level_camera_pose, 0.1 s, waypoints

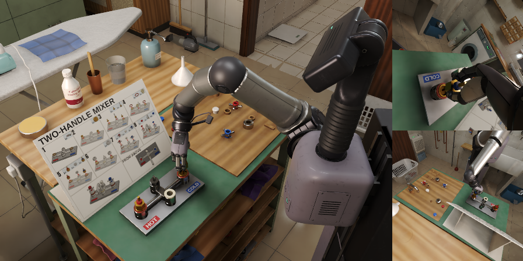R -49 901 836, 0 100 0, -20 0 -98, 23, tips 12 22 104, 19 57 105, 5 57 105, -9 37 47. Base. Camera 1000, -1 67 74, 100 1 0
R488725459500600500480500402023t500500500i500500500m500500500r500500500 B500500500

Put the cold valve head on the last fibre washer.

R488726459500600500479500402009t501515496i499493498m500492497
